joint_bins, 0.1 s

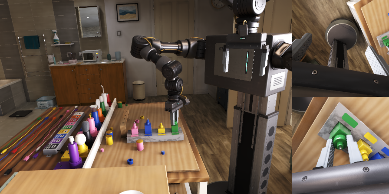R joints 99 19 -120 132 -63 -11 89, 366 -163 102, 0 1 -100, 95 32 0, 26. L joints 152 32 -118 127 -65 46 -164, 380 220 433, 0 0 -100, 23 -97 0, 110. Torso joints 766. Base. Camera 1038 647 580, -50 -81 -30, -84 54 -5

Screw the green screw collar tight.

127 128 129 128 127 128 167 37 128 128 128 128 128 128 128 255 128 128 128 128
